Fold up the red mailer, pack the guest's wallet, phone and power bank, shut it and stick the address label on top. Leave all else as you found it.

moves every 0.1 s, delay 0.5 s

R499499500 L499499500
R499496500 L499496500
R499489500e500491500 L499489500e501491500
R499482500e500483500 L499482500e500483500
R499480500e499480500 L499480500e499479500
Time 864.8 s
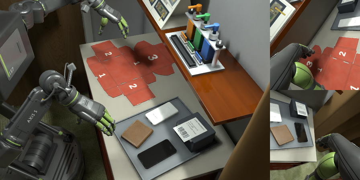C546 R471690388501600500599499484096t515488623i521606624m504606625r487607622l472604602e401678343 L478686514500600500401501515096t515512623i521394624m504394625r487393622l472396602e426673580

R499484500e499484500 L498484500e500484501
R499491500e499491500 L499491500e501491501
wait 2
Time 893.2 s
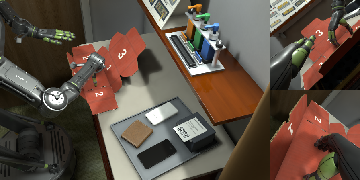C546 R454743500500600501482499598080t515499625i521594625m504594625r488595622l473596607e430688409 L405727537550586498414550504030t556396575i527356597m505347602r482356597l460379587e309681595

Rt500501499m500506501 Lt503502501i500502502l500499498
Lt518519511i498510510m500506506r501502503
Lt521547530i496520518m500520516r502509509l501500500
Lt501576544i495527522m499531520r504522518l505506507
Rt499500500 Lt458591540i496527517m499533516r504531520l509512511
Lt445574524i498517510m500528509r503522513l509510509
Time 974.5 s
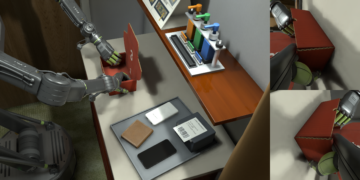C546 R494742479561577517471502596004t515536623i519555625m504555624r487554622l473554609e440659399 L479741532565574519472499596005t515462623i521443624m504442624r488442621l472442609e395660581

R497517497499499499500
hold
hold
R497517497499499498500t500531486i495487494
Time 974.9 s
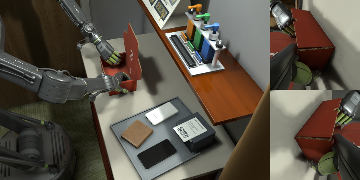C546 R494742479563576516471504596004t516536623i520554625m504555624r488554622l473553609e441658400 L479741532565574519472500596004t515462623i521443624m504442624r488442622l473442609e395659581

R497517497500499496500t500527488i495489495m500497498r500498499l499500500
R498516497501499496500t500525491i496491496
R499515498501499494500t500522492m500498499r500498499
Rt500520493i499490496r500498499
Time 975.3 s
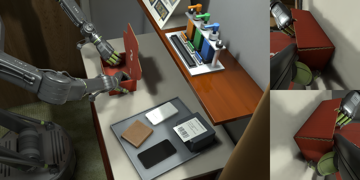C546 R495741480566574516472504596003t519534624i525552624m505553624r488552621l473552609e441659399 L479741532565574519472500596004t515462623i522443624m504442624r487442622l472443609e395659581

R498515499502498494500t500519493i499491496
Rt500517494m500497499
hold
R498514500t500520493i499489496
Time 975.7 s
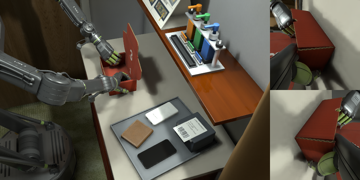C546 R495742480566573516473504596004t517535624i521554625m504554624r488553621l472553609e440659399 L479741532565574519472500596004t515462623i522443624m504443624r487443622l472443609e395659581

R497508501501498497500t502530486i499484493m500493497r501496498 L500500500500500499500
R498503501499499500500t501524490i499487495m500495498r501497499 L499500500501500500500t502478491i499511496m501505498r501504499l500501500
R499502501500500499500t501508498i500495498m500498499r500499500 Lt501492498i499504499m500502500r500501500
Rt500498500i500501500m500501500r500501500l500501500 Lt500501500i500499500m500499500r500499500l500499500
R499502500502500498500t500496500i500503500m500504500r500503500l500502500 Lt500503500i500497500m499497500r500496500l500498500
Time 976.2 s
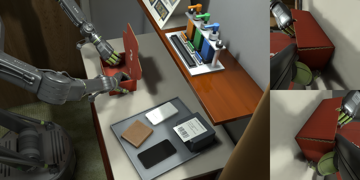C546 R495742480567573516473504596004t517535624i521554625m504555624r487554622l472553609e441659399 L479741532565574519472499596004t515462623i522443624m504443624r487443622l472443609e395659581

Rt500495500i500505500m500505500r500504500l500504500 L499500501t500504500i501495500m500495500r500496500l500494500
Rt499486500i500517500m500514500r500513500l500518500 Lt500514500i500486500m500488500r500491499l500486500
Rt499488501i500518500m500513501l500514501 Lt500513501i500489501m500489501r500491500l500489500
Rt499493500i500519499l500511500 Lr500490500l500490500
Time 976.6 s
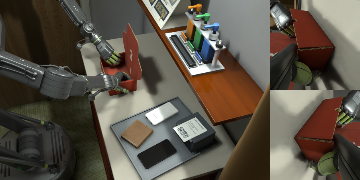C546 R495742480565575514473506596004t517535624i521554625m504555624r488554622l472553609e442655401 L479741532564574520472498596005t515462623i522443624m504442624r488443622l472443609e396657581

Rt499499500i500513499r500507500l500507500 Li499498501l500495500
Ri500508500
hold
Ri500497501
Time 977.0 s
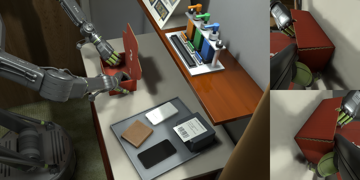C546 R495742480566574515473505596012t517531624i521557625m504559624r488558622l472556609e441657400 L479741532564574520472498596012t515466623i522439624m504439624r487439622l472439609e395658581

R498498500i500495501 L499498500
R496480499i501493501 L499488500
R493459498 L497476500
R487448495502500501500i500497500 L495469499
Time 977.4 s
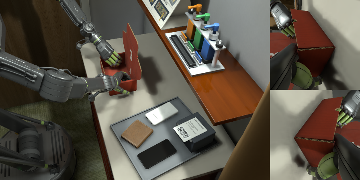C546 R495742480566574515473505596038t515522624i521578624m504571625r488570622l472571609e441657400 L479741532564574520472498596034t515478624i521429625m504429625r487428622l473427609e395658581

R481451491504502504500i500498500 L493470498
R480464489506509509500 L492472496
R482478489509516513500 L490473495499499501500
R485488490510519514500 L487475495
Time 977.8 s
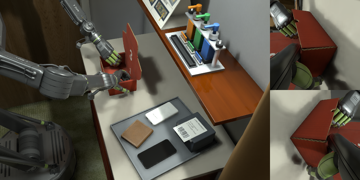C546 R494736480566574515473505596035t515522624i521574625m504571625r488572622l472574609e442653400 L479738532564574520472498596034t515478624i521429625m504429625r487428622l473426609e395656582

R487492490509520514500 L484478497499500503500
R487493491509521514500 L479483501499500505500
R486493491510520514500 L475488504498500507500
R486494490510520514500e491502484 L473492506497500509500
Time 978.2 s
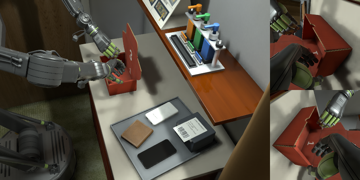C546 R486718476560578515482495598034t515522624i521571625m504571625r488572622l472574609e440634394 L476725530565574520472499596034t515478624i521429625m504429625r487428622l473426609e395644584

R487494490509520514500e490506482 L473492507497500509500
R487494490509520514500e489508481 L474493507498500509500
R487494490509520513500e489511483 L475494507498500509500
R488495492508517511500e489511483 L478495506498500508500
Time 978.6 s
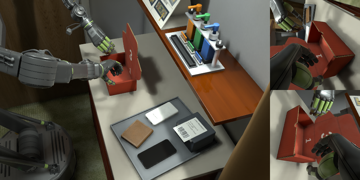C546 R480716472546588512515479597034t515522624i521571625m504571625r488572622l472574609e436629389 L468717529560578519471499596034t515478624i521429625m504429625r487428622l473426609e393633586

R490496493506514510500e491510487 L480495505498500507500
R492495494506512509500e491509488 L483496505499500506500
R494497497504508505500e495507494 L489497503499500504500
R497499499e499503499
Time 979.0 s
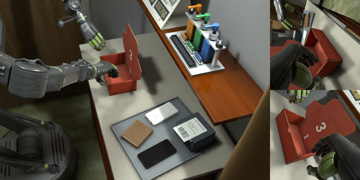C546 R474713467530594514548473583034t515522624i521571625m504571625r488572622l472574609e432631381 L456715532549586515471500596034t515478624i521429625m504429625r487428622l473426609e388623587

R499499500500500500500e500502500
hold
hold
hold
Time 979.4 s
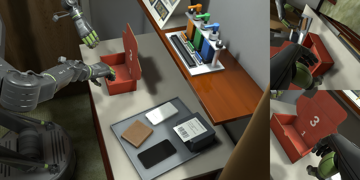C546 R470712464519596518568473569034t515522624i521571625m504571625r488572622l472574609e427636374 L448713534541590513471499596034t515478624i521429625m504429625r487428622l473426609e385616587

hold
hold
R498498500
hold
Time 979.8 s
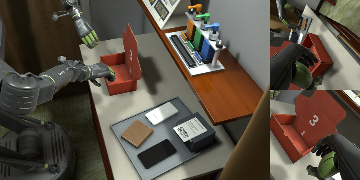C546 R470712464519596518569474568034t515522624i521571625m504571625r488572622l472574609e426637373 L448713534540591512471500596034t515478624i521429625m504429625r487428622l473426609e385615587

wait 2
B504494500
B511483501
B519471501
B526461501
B530455501
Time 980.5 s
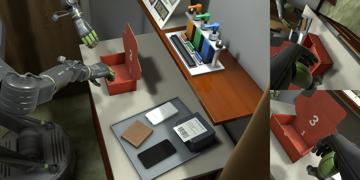C546 R469712464519596518568474568034t515522624i521571625m504571625r488572622l472574609e426637373 L448713534540591512471500596034t515478624i521429625m504429625r487428622l473426609e385615587

B530455502
B527460502
B521468502
B513481501
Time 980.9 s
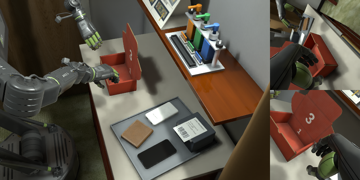C546 R476711458519596518568474568034t515522624i521571625m504571625r488572622l472574609e433637368 L455713528541591512471500596034t515478624i521429625m504429625r487428622l473426609e391615582

B504494500
hold
hold
hold
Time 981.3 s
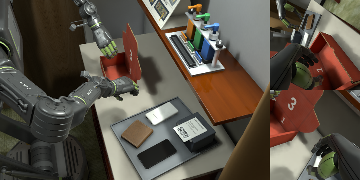C546 R496713443518596519568474568034t515522624i521571625m504571625r488572622l472574609e451637354 L474714513540591513471499596034t515478624i521429625m504429625r487428622l473426609e408615568

hold
hold
hold
hold
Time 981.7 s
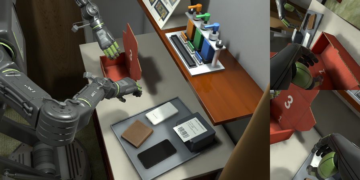C546 R497711442519596518568474569034t515522624i521571625m504571625r488572622l472574609e456637350 L475713512540591513471500596034t515478624i521429625m504429625r487428622l473426609e412615565

hold
hold
Ri500501500m500501500
Rt500495501i500507501m500504500r500497499
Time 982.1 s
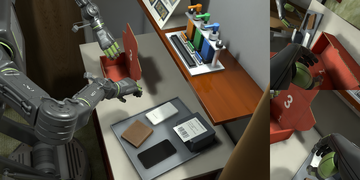C546 R498712441519596518568474568034t515522624i521571625m504571625r488572622l472574609e455637351 L476714511540591513471499596034t515478624i521429625m504429625r487428622l473426609e413615564

Rt500484502i501518502m501514502r501483491l502491498
Rt500474500i502529500m502525501r502471473l506472485
Rt500473499i502527498m502530500r502472454l507466467
Rt500480497m502522498r502486458l504476455
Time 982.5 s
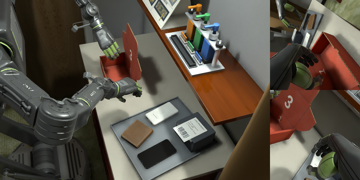C546 R498712442519596518568474569034t515522624i521571625m504571625r488572622l472574609e455637350 L476713511540591513471500596034t515478624i521429625m504429625r487428622l473426609e412615564

Ri501507498r501496475l501492468
Rl500500483
Rr500500498
Rr500501496l500500497 Li500499500
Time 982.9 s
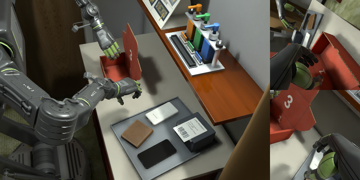C546 R498712442519596518568474569074t515503626i523595627m505589627r488548604l477554602e455637350 L476713511540591513471500596034t515478624i521429625m504429625r487428622l473426609e413615564

Rr500500498 Lt500505502i501493502m500496501r500502499
Rr500500498 Lt499516502i501482502m501486502r501517491l502509498
Rr500500499 Lt500527500i502472500m502475501r502529473l505524487
Lt500528497i502473497m502471499r502529454l507535466
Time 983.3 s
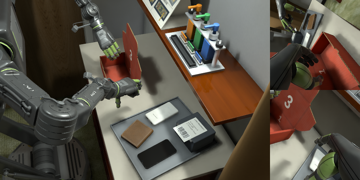C546 R498712442519596518568474569096t515488623i524606624m506606625r490539570l479539562e455637350 L476713511540591513471500596034t515478624i521429625m504429625r487428622l473426609e413615564

Rr500500499 Lt500520497m502478498r502514458l504524458
Lr501504475l501511466
Lt500504499l500501485
Lr500500498
Lr500499496l501499496
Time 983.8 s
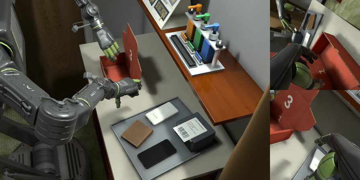C546 R498712442519596518568474569096t515488623i524606624m506606625r490540567l478539560e455637350 L476713511540591513471500596054t515487626i522417628m504421627r488438617l474431608e413615564

Re498508497 Lr500500498l501500498
Re495517493 Lr500500498l501500498
Re493520494 Lr500500499l500500499
Re495517496
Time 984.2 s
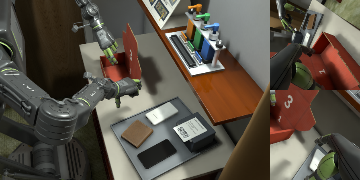C546 R498712442519596518568474569096t515488623i524606624m506606625r490540566l478539560e455637350 L476713511540591513471500596096t515512623i523394624m506394625r490460570l478462563e412615564

R499499501e495516495
R499499501e495516496
Re495516497
Re494518497
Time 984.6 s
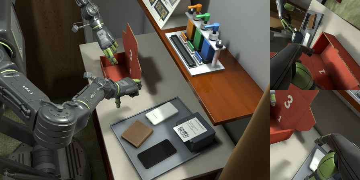C546 R498712442519596518568474569096t515488623i524606624m506606625r490540566l478539560e454641349 L476713511540591513471500596096t515512623i523394624m506394625r490460568l479462561e412615564

Re495516498
Re495516499
R499499501501500500500e494518499
Re494517499
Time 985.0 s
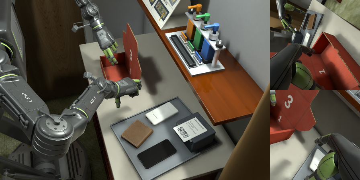C546 R498712442519597518568474569096t515488623i524606624m506606625r490540566l478539560e452648347 L476713511540591513471500596096t515512623i523394624m506394625r490460567l479461560e412615564

Re494516499
Re494517500
R499499499499497500500e494514500 L497498503498497500500t500485502i500509501m500510500
R500500495498490500500e496503498 L493495511494489502500t500483502i500512501m500512500
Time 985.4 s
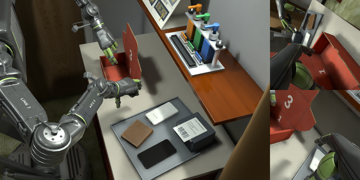C546 R498712441519597518568474569096t515488623i524606624m506606625r490540566l478539560e449655345 L476713511540591513471500596096t515512623i523394624m506394625r490460567l479461560e412615564

R502500493498484500500 L489492517490482503500t500485501i500513500m500512500e473511525
R503500491497482500500 L487491521488479503500t500490500i500511500m500512500
R504500491497481499500 L486491522488478503500t500489500i500512500m500512500
R503501491497480499500 L486491522487478503500t500487500i500512500m500512500
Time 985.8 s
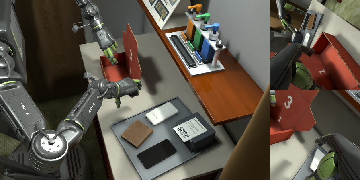C546 R498712442519596519568474569096t515488623i524606624m506606625r490540566l478539560e446662345 L476713511540591513471500596096t515512623i523394624m506394625r490460567l479461560e412615564

R504501490497480500500 L486491521487478504500t500488500i500511500m500512500
R503500490497480500500 L487490521487478504500t500490500i500511500m500512500
R503500490497480500500 L489490521487479504500t500498500i500503500m500502500r500500499e460520516
R503501491497480500500 L491490521485480504500t501486497i500509499m500507498r500500497l500499498e463520512
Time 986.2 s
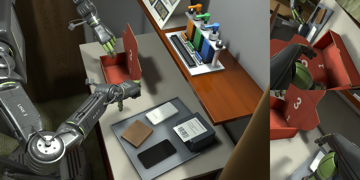C546 R499713438515597518553477582096t515488623i524606624m506606625r490540566l478539560e445660343 L472711518534593509449510586071t515495625i523409625m506408625r490460567l479461560e402620574

R503501491497480500500 L492490521483482505500t500496499i500503500m500503500r500500499l500500499e469512507
R503501491497480500500 L496489520481485506500t501486497i500509499m500509498r500500498l500500498e476503504
R503500491497481499500 L499490519481488506500t500504501i500499500m500499501r500500501l500500501e482498502
R502500492498485499500 L500491514483491505500t500505501m500499501e491495500
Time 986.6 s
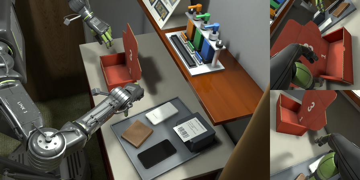C546 R501713435510598518530480593096t515488623i524606624m506606625r490540566l478539560e447658344 L466708526528596502426521564045t515482625i523422625m506422625r490460567l479461560e385627583

R501500494498489500500 L501493510487493503500
R502500495498490500500 L502493508488495502500r500500501
R501501495498489500500 L502495509487495503500t500502500
R502500493497486500500 L503493511483494504500
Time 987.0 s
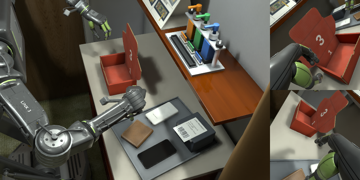C546 R502714430505599515497485599096t515488623i524606624m506606625r490540566l478539560e451660348 L462703535523596482409527531027t515472623i523430625m506430625r490460565l479461558e370633587

R503501491497483500500 L505490512479494505500
R504502491497481500500 L507489513476494505500
R503503490497481500500 L510489512475493504500
R503503490496481499500 L513489510475493504500e506518499
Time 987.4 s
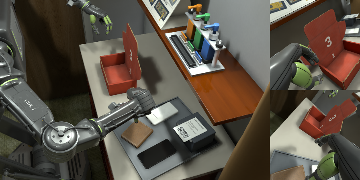C546 R504715427503599513478488597096t515488623i524606624m506606625r490540566l478539560e454661352 L463700540521591464405528515033t515477624i523429625m506428626r490460566l478461559e366633587

R503505490496481499500e513499520 L517489507475493504500e511520500
R503508490497480500500e514497522 L524489501475493505500e518522497
R503511490497481500500e513497522 L533489497476493505500e525526495
R502524493497487500500 L540491492476493505500e532531492
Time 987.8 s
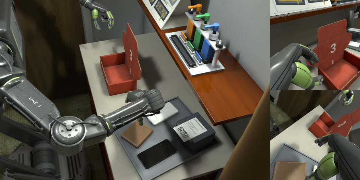C546 R505716424500600509455492589096t515488623i524606624m506606625r490540566l478539560e459662358 L465696545519578440403523499034t515478624i523429625m506428626r490460566l478461559e363642587

R500531496498494500500 L541490490477493504500e533528490
R499522498499498500500 L526492492486496503500e522518492
R499507499 L508496496495498501500e508507497
R498499500
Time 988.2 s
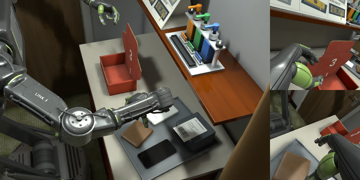C546 R507718419499600504431496572096t515488623i524606624m506606625r490540566l478539560e464662366 L474691547523552418403513482034t515478624i523429625m506428626r490460566l478461559e367650587

hold
hold
hold
hold
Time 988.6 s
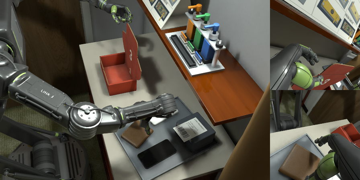C546 R508729417498600501422498562096t515488623i524606624m506606625r490540566l478539560e466665373 L490687544527526407404500472034t515478624i523429625m506428626r490460566l478461559e379661584

R500499499 L500499500
R500499499
hold
hold
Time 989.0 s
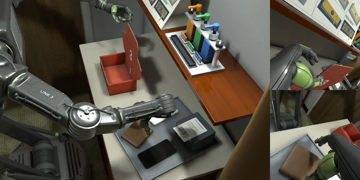C546 R507729417498600501422498563096t515488623i524606624m506606625r490540566l478539560e466665372 L489686544528525407404500471034t515478624i523429625m506428626r490460566l478461559e378661584

R499510496 L499499499
R499520493
R498520494
R499514497
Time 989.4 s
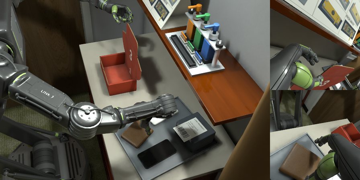C546 R508729417498600501422498563096t515488623i524606624m506606625r490540566l478539560e466665373 L490686544528526408404500471034t515478624i523429625m506428626r490460566l478461559e379662584

R499512499
R499511500
R499506500
hold
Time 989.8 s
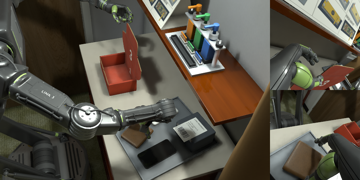C546 R508735415498600501422498563096t515488623i524606624m506606625r490540566l478539560e466667374 L490686544528526408404500471034t515478624i523429625m506428626r490460566l478461559e379662584

hold
hold
hold
R498499499
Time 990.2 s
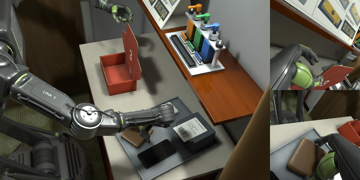C546 R508740415498600501422498563096t515488623i524606624m506606625r490540566l478539560e466670376 L490686544528526407404500471034t515478624i523429625m506428626r490460566l478461559e379662584

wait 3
Rt500516501i500488501m500488500
hold
Ri500487500m500488500
Rt500505502i500499501m500499501
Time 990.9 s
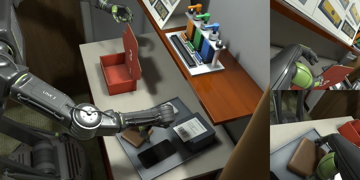C546 R508741415498600501422498563096t515488623i524606624m506606625r490540566l478539560e466670376 L490686544528526407404500471034t515478624i523429625m506428626r490460566l478461559e379662584

Rt500512502i499494502m500494500r500500497l501501498
Rt501523502i499490503m500490501
Rt501525501i499488502m500488500r500500497l501500497
Rt501525501i499487502m500488500r500500497l501500497
Rr500500497
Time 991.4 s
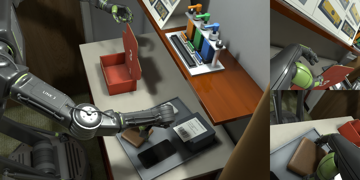C546 R508741415498600501422498563087t515497624i524598624m507599625r490540566l478539560e466670376 L490686544528526407404500471034t515478624i523429625m506428626r490460566l478461559e379662584

Rr500500497l500500498
Rr500500497l500500498
hold
Rr500501497l500501498
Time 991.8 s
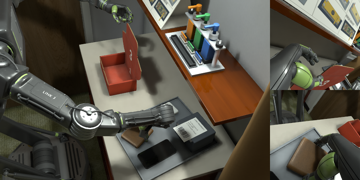C546 R508741415498600501422498563086t515498625i524599626m507599625r490540563l479539557e466670376 L490686544528526407404500471034t515478624i523429625m506428626r490460566l478461559e379662584

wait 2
R499493499r499501498l500501498
R498487501
R496478509500502500500
R493472520500505500500m499488500r500502499l500501499
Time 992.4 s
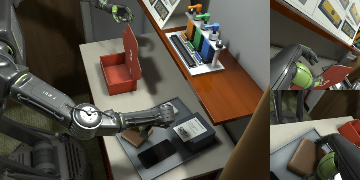C546 R508741415498600501422498563085t515498625i524598626m507598625r491540558l479540553e466670376 L490686544528526407404500471034t515478624i523429625m506428626r490460566l478461559e379662584

R489475533501508500500e501491495
R486483540500510500500
R484486543500510500500
R484485544501510500500
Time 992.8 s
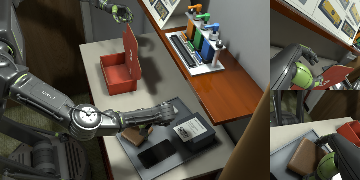C546 R507737416498600501422498563085t515498625i524598626m507598625r490541556l478541551e465669375 L490687544528526407404500471034t515478624i523429625m506428626r490460566l478461559e379662584

R484483543501510500500
R484482542500510500500e505497509
R484483542500510500500e506495511
R484484543500510500500e507495514
